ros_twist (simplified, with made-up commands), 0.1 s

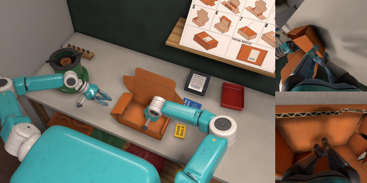R 467 -49 898, 24 22 -94, 70 63 33, 0, tips 0 20 113, 12 0 129, 0 25 131, -18 0 131. L 444 189 941, 18 -71 -68, -29 62 -73, 0, tips 0 -20 113, 17 0 131, 0 -23 131, -18 0 131. Base. Camera -138 -227 1945, 56 23 -80, 39 -92 1

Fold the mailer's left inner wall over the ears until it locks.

right_twist: {linear: {x: -0.003, y: 0.006, z: -0.071}, angular: {x: 0.00, y: 0.00, z: 0.00}}
right_gripper: {position: 0.000}
right_thumb: {thumb_x: 0.000, thumb_y: 0.004, thumb_z: -0.014}
right_index: {index_x: 0.000, index_y: 0.000, index_z: 0.000}
right_middle: {middle_x: 0.000, middle_y: 0.000, middle_z: 0.000}
right_ring: {ring_x: 0.000, ring_y: 0.000, ring_z: 0.000}
left_twist: {linear: {x: 0.028, y: -0.049, z: -0.151}, angular: {x: -0.24, y: 0.01, z: -0.05}}
left_gripper: {position: 0.000}
left_thumb: {thumb_x: 0.000, thumb_y: 0.000, thumb_z: 0.000}
left_index: {index_x: 0.000, index_y: 0.000, index_z: 0.000}
left_middle: {middle_x: 0.000, middle_y: 0.000, middle_z: 0.000}
left_ring: {ring_x: 0.027, ring_y: 0.000, ring_z: 0.002}
cmd_vel: {linear: {x: 0.000, y: 0.000}, angular: {z: 0.00}}
